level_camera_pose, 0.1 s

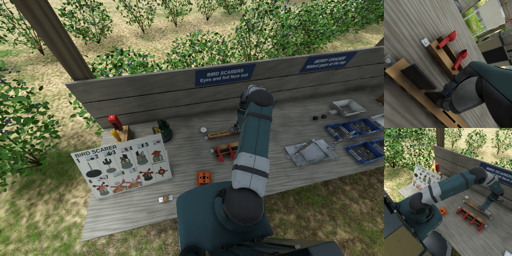R 305 784 586, -29 94 17, 15 22 -96, 0, tips 16 33 125, 21 49 123, 7 48 120. Base. Camera 852, 0 80 60, 100 0 0
R576696397471594517515522404000t500500500i500500500m500500500 B500500500

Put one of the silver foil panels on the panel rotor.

R576696397471594517515522403000t499511496i500497498m499494496
